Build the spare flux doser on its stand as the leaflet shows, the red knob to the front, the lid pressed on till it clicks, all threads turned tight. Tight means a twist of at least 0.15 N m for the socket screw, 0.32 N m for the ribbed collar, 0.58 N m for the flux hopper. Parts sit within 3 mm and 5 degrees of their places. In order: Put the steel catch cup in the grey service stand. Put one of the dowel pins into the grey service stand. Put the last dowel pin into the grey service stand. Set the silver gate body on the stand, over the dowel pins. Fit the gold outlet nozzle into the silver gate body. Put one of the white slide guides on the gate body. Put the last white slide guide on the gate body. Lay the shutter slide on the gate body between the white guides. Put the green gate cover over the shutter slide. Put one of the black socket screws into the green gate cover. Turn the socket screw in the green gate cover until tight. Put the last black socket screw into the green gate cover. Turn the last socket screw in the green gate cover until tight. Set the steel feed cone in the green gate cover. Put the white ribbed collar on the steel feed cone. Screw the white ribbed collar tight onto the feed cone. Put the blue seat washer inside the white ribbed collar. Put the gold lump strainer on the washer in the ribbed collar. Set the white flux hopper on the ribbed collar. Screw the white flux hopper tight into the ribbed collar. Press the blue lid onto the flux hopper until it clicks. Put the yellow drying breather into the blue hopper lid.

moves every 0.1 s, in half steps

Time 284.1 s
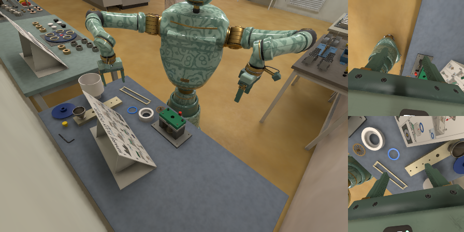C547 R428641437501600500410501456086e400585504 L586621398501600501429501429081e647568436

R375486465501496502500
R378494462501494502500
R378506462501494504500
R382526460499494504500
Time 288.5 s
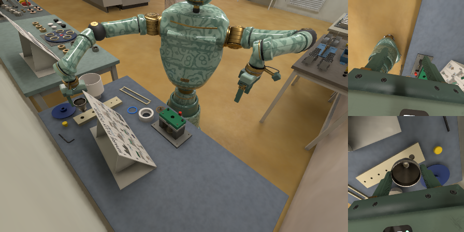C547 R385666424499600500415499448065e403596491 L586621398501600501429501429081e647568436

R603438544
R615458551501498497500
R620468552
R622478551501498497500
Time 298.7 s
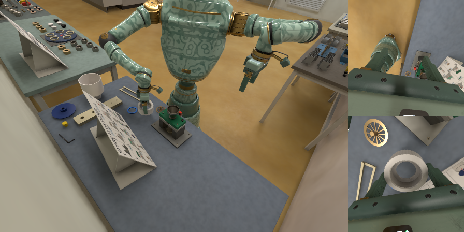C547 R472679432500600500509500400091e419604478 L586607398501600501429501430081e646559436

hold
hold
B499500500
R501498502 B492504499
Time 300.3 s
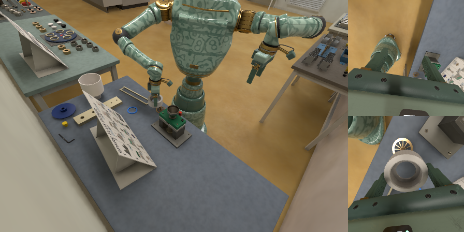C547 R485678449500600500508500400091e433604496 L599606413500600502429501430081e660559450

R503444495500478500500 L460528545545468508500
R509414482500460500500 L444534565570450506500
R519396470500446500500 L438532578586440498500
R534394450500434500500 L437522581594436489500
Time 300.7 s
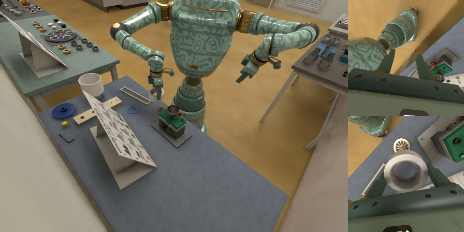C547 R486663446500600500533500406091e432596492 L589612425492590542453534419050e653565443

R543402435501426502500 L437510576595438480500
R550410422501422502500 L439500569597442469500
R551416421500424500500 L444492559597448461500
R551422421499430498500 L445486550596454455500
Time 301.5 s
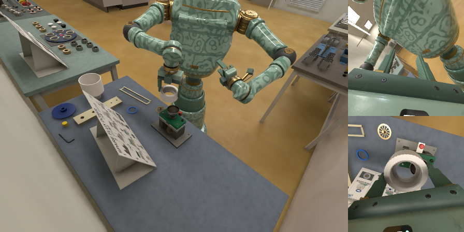C547 R505638417499600501595501470091e455586470 L564609445465488593542587527050e638590436

R504534492497486499500 L454488503600490441500e487542505
R500524500 L456494494603498442500e484536503
R501508502500498500500 L455498486602504446500e484530503
L455508479603508448500e484530503
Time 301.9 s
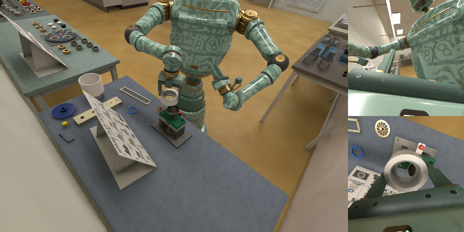C547 R505642417500600500597500475091e456590470 L555608443451445568567526569050e635597437

L455516473606512451500e484524503
L456526471608516457500e480522503
R498498501 L457534466607518461500e477518500
L456546464609520467500e480524503
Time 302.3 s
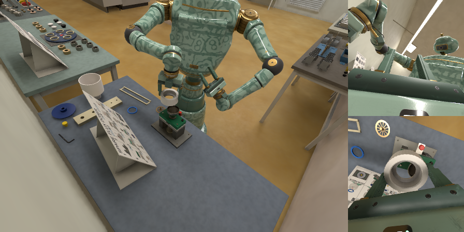C547 R505642417500600500597500475091e456590470 L546614436436427524572454551050e630602437

L457556462611522471500e488534508
L459564459611522479500e490538514
R501498502 L457574462613520485500e488536515
L456584462614516489500e486536515
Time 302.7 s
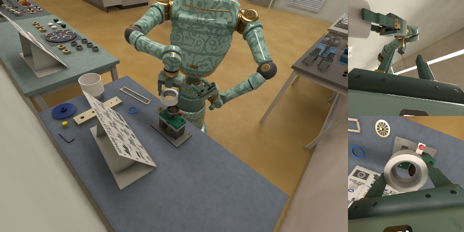C547 R505642417500600500597500475091e456590470 L537628428427436478567427489050e627609439

L454592465616514494500e482530510
L454600465618510500500e476530510
L454604469615504503500
L454604471610498507500
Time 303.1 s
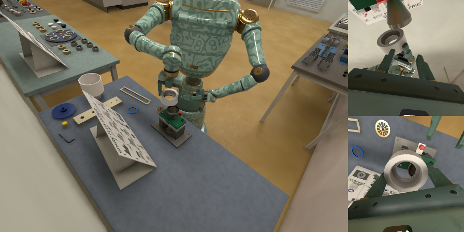C547 R505642417500600500597500475091e456590470 L527649421425470441566461436050e622616442

L456600477602494508500
L465578484578492507500
L476552491554494505500e469498496
L488526496528496501500
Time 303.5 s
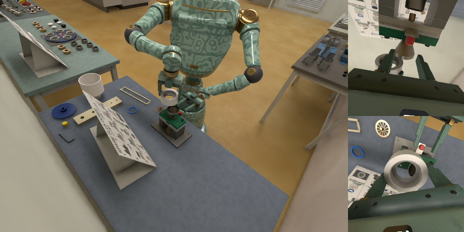C547 R505642417500600500597500475091e456590470 L520663418429498430570500429050e614617441

L496508499510498499500
hold
hold
hold
hold
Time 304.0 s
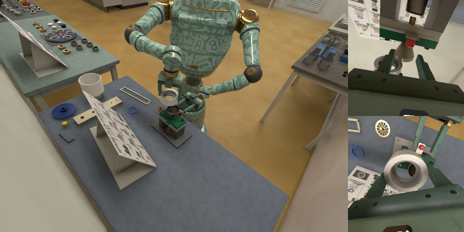C547 R505642417500600500597500475091e456590470 L520664418429500430570501429050e613617441

R511504483 L487504487
R522508465 L476510474
R527514455 L471512470
R526518457498500501500 L471508472
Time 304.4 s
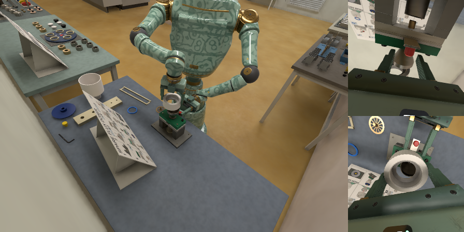C547 R509645410500600501597501475091e463591467 L515666413429500430570500429050e609617441

R518524473 L472502474
R509526489 L472500474e470494498
R501522497 L475500475
R500516500 L478498480
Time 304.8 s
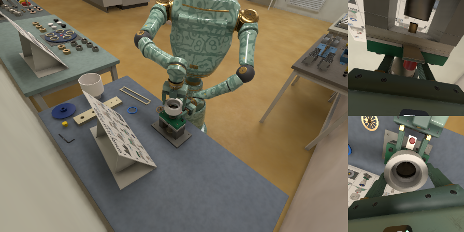C547 R511650407499600500597501475091e469593466 L510666407429500430570500429050e603617441

L488496489
R503502501
hold
hold
hold
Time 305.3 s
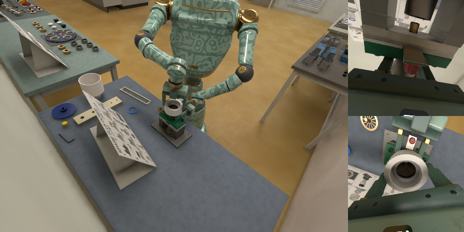C547 R511650407499600500597501475091e469594466 L509666406429500430570500429050e601617441

L500500500500500500460
L500500500500500500460
L501500502500500500460
L498496501500500500490
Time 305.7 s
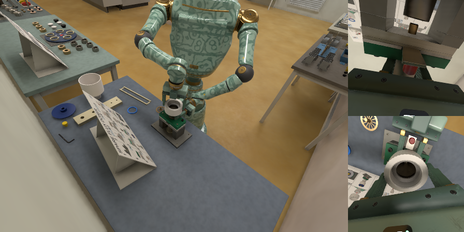C547 R511650407499600500597501475091e469594466 L509667406429501429571500429039e601617441

L498496501500500500490
L498496501498500501490
hold
hold
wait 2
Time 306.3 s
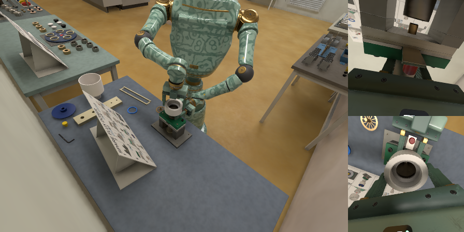C547 R511650407499600500597501475091e469594466 L509667406429501429571500429039e601617442

R501502502500538500500
R501504502500578500500
R501504502500604500500
R501504502500612500500
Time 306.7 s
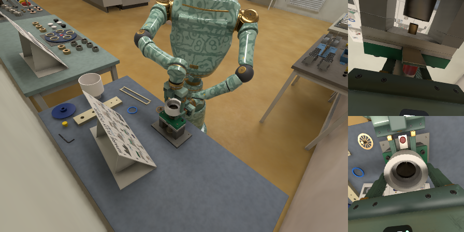C547 R511650407499600500576500435091e468592466 L509667406429501429571500429039e601617442

R499504503500614500500
R499504503499616498500
R499504503499616498500
R501504502502616499500
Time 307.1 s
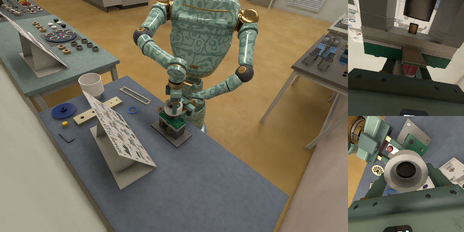C547 R511651407499600499495499400091e468590465 L509667406429501430570500429039e601617441

R501504502502616499500 L500496500501500502500
R501504502500616500500
R501502504499616498500e496478499
R501504504499614498500
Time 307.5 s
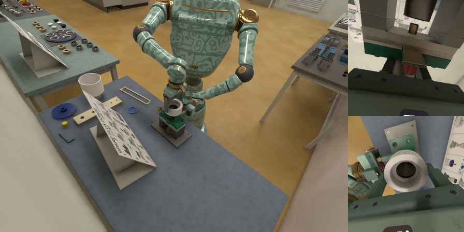C547 R511651407499600500423499436091e468586464 L509667406429501430570500429039e601617441

R501504504499614498500
R501504504499616498500
R501504504501614497500
R501504504501614497500
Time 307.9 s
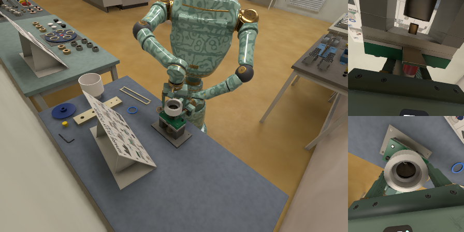C547 R510651407499600500401499513091e468582464 L509667406429501430570500429039e601617442

R503504503499614498500
R503504503499614498500e505476496
R503504503499616498500
R503504503499614498500
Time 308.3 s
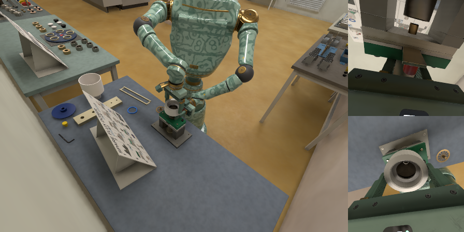C547 R510651407499600500442499582091e469577463 L509667406429501430570500429039e601617441

R503504503499604498500
R503504503499588498500
R503502503499556498500
hold
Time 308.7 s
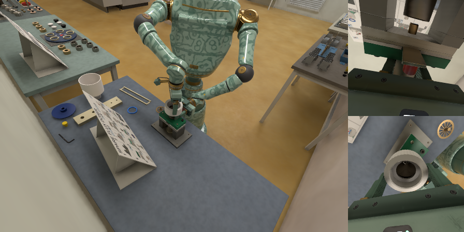C547 R510651407499600500490500600091e470574463 L509667406429500430570500429039e601617442

hold
hold
R503504501500500500515
hold
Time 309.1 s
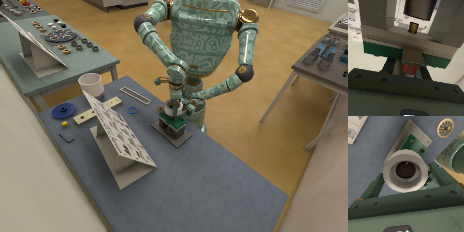C547 R511652407499600500490499600106e471574463 L509666406429501430570501429039e601617441

hold
hold
R501498502499478498500
R501498502500440500500 L501498502
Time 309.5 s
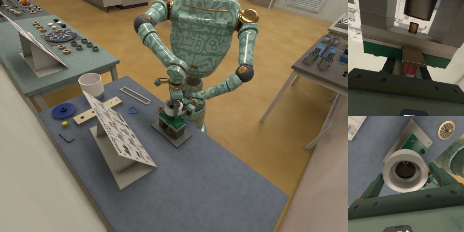C547 R511652407499600500480500598106e470575463 L509666406429501430570501429039e601617441

R499498503500406500500
R499498503500388500500
R501500502500382500500e496518501
R501500502500380500500
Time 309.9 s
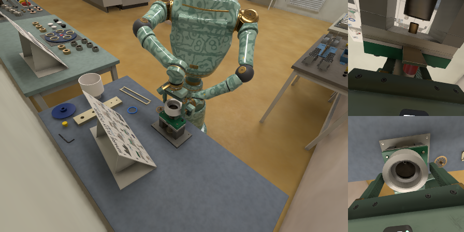C547 R511652407500600500415500553106e469579464 L509666406429501430570501429039e602617441

R500498500500380500500
R501500502500380500500
R500500500500380500500
R501500502500380500500
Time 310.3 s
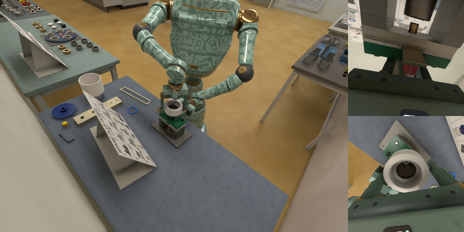C547 R511652407500600500402500481106e468584464 L509666406429501430570501429039e601617441

R501498502498382501500
R501498502498382501500
R501500502501380502500
R500500500501380502500e504512501
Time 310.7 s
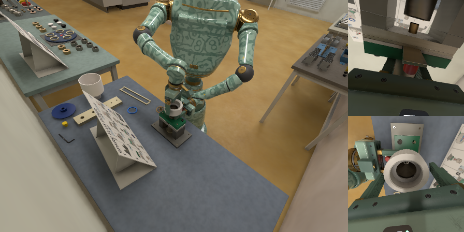C547 R511652407500600501460500408106e468588465 L509666406429501430570501429039e601617441

R503500501500382500500
R501498502500380500500
R501498502500378500500
R500498500498380501500
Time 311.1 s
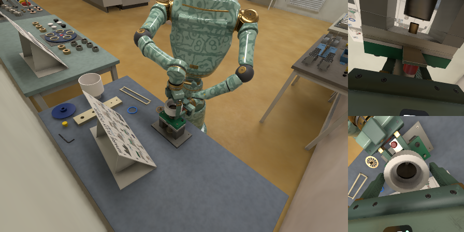C547 R511652407499600501534501406106e468591465 L509666406429501430570501429039e602617441

R500498500498380501500
R501500502500380500500
R501500502500386500500
R501500502500396500500
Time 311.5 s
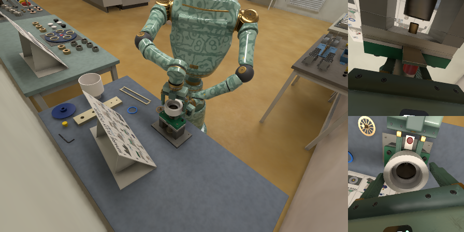C547 R511652407499600500596501472106e469595466 L509666406429501430570501429039e602617441

R501498502500424500460
R501498502500462500460
R501498502500490500460
R501498502500500500490
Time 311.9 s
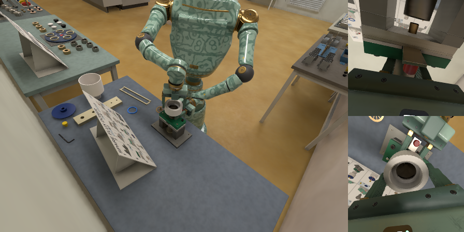C547 R511652407499600500600501498091e469596466 L509666406429501430570501429039e602617441

R501500502500524500490
R500500500500562500490
R500500500500594500500e495482498
R501500502500612500500
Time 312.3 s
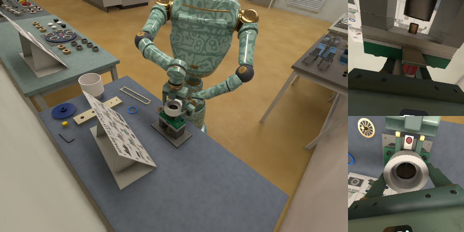C547 R511652407500600500592500460091e469595466 L509666406429501430570501429039e602617441

R501498502498618501500
R501498502500620500500
R501500502500618500500
R501500502500618500500
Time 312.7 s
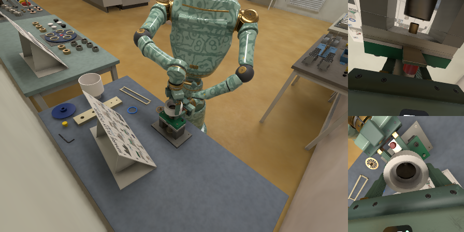C547 R511652407499600500520500402091e468591465 L509666406429501430570500429039e602617441

R499500503500620500500
R499500503502620499500
R499500503502620499500
R499500503502622499500e503476495
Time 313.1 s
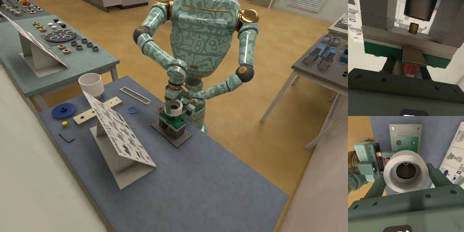C547 R511652407499600499439499421091e468588465 L509666406429501430570500429039e602617441

R501498504502622499500
R501498504502620499500
R501500504502618499500
R501500504501618497500
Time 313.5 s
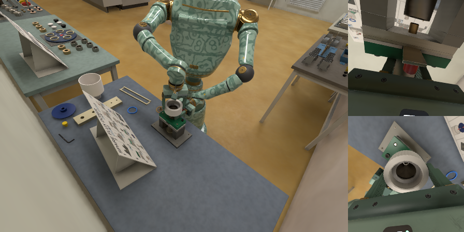C547 R511652407499600500400499496091e468584464 L509666406429501430570500429039e602617441

R501500504499620498500
R501498504499620498500
R501500504501620497500e505474496
R503500503501618497500
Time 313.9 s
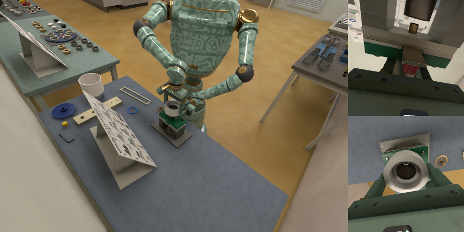C547 R510652407499600500432499573091e469579463 L509667406429501430570500429039e602617441

R503498503499614498500
R503498503499604498500
R503498503499576498500
R503500503499538498500
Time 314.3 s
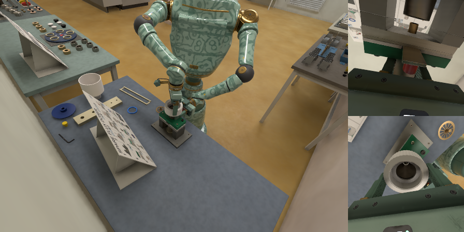C547 R510652407499600500490500599091e470575463 L509666406429500430570500429039e602617441

hold
R503498501
R503498501
R503498501499498498515
hold
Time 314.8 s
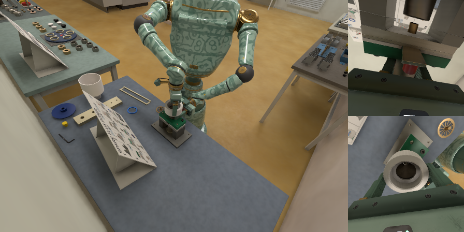C547 R511652407499600500491500600106e470575463 L509666406429501430570500429039e602617441

R501498502500500500500
hold
R501498502500478500500
R500498500500438500500
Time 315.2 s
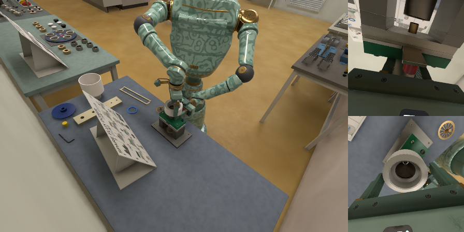C547 R511652407499600500486500599106e470575463 L509666406429501430570501429039e602617441

R501500502500406500500
R501500502500390500500
R501500502500382500500
R501500502500380500500e497518503
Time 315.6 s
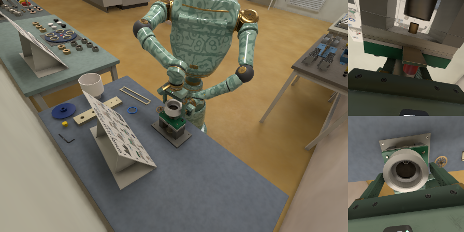C547 R511652407499600500415499553106e469580464 L509666406429501430570501429039e602617441

R500500500500382500500
R500498500500382500500
R501500502500382500500
R501498502500380500500
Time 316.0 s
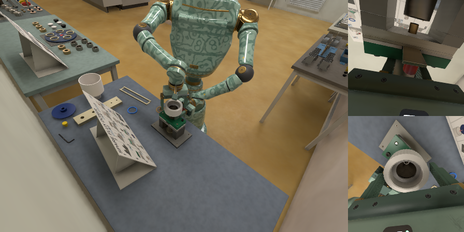C547 R511652407500600500404500471106e468584464 L509666406429501430570501429039e601617442

R501498502500382500500
R500498500498380501500
R498500501498382501500
R499500503501380502500e501512502
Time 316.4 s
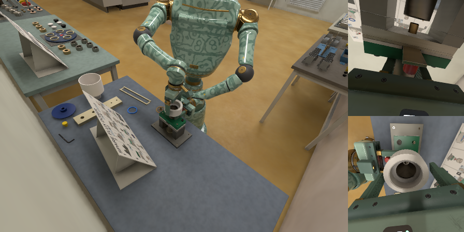C547 R511652407500600500459500409106e468589465 L509666406429501430570501429039e601617442

R501498502501380502500
R503498501500380500500
R503500501500382500500
R501500502500382500500
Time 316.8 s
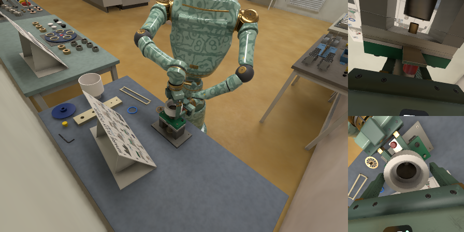C547 R511652407499600501543501410106e469592465 L509666406429501430570501429039e602617441

R501498502500380500500
R500498500500380500500
R501500502500382500500
R501500502498382501500
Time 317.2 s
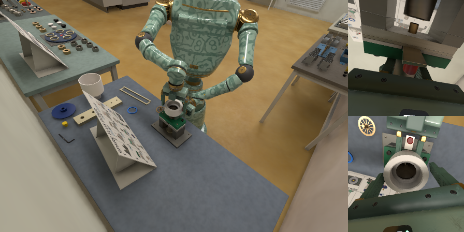C547 R511652407499600501596501473106e469595466 L509666406429501430570501429039e602617441

R501498502497386499500e499508503
R500498500500396500500
R498498501500424500460
R501500502500462500460
